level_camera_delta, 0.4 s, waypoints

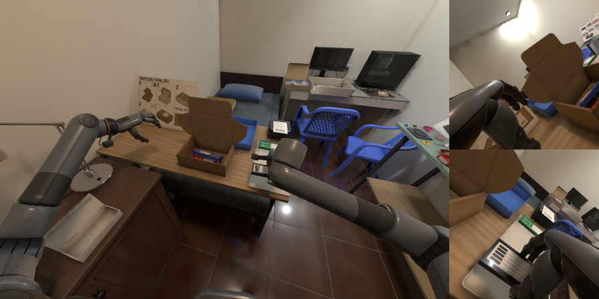R 187 473 399, 0 100 0, 28 1 96, 51, tips 17 12 124, 27 79 125, 6 80 124, -16 81 121. L -325 387 546, 34 85 41, -56 53 -64, 66, tips 17 -6 124, 27 -88 125, 6 -88 124, -16 -88 121. Base. Head 5 42. Camera 554, 0 67 74, 100 0 0

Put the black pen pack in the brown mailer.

R410468563500502499485t501513499i499492499m500496499r500499500 L509484508505502494501t500501500i500500500m500501500r500500500 B500500500
